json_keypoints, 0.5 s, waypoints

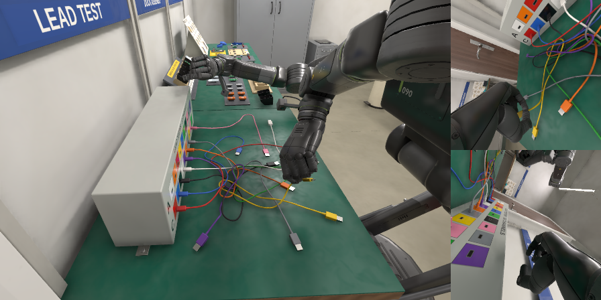R 680 -245 199, 91 42 -6, -38 87 32, 10, tips 17 29 107, 18 65 108, 6 44 74, -10 41 66, -22 39 59. L 387 121 68, -26 34 -90, -80 -60 0, 0, tips 17 -39 107, 19 -51 108, 7 -45 63, -10 -43 56, -22 -42 51. Base. Camera 569 512 431, -2 -83 -56, -100 4 -2
{"right": {"points": [571.5, -295.2, 206.2, 686.0, -258.1, 194.6, 674.6, -231.9, 204.1], "thumb": [17.3, 29.1, 106.8], "index": [17.6, 64.9, 107.8], "middle": [6.3, 43.7, 73.8], "ring": [-9.9, 40.7, 65.5], "little": [-21.7, 39.4, 59.1]}, "left": {"points": [417.9, 80.1, 176.6, 378.8, 115.0, 68.2, 394.8, 127.0, 68.2], "thumb": [17.3, -39.4, 106.9], "index": [19.3, -51.3, 107.6], "middle": [6.5, -45.1, 62.9], "ring": [-10.0, -43.4, 56.1], "little": [-22.2, -41.9, 51.2]}, "base": [0.0, 0.0, 0.000]}

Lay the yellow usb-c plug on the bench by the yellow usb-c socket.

{"right": {"points": [571.4, -294.9, 206.6, 685.9, -257.9, 194.9, 674.4, -231.6, 204.5], "thumb": [17.3, 29.2, 106.8], "index": [17.5, 64.5, 107.2], "middle": [6.7, 43.3, 73.6], "ring": [-9.9, 40.7, 65.6], "little": [-21.5, 39.4, 59.2]}, "left": {"points": [422.5, 20.8, 209.3, 398.7, 65.8, 100.2, 417.9, 71.6, 100.2], "thumb": [20.3, -56.4, 95.9], "index": [22.2, -37.5, 97.6], "middle": [6.5, -44.6, 62.6], "ring": [-10.2, -42.8, 56.5], "little": [-21.8, -41.9, 51.2]}}
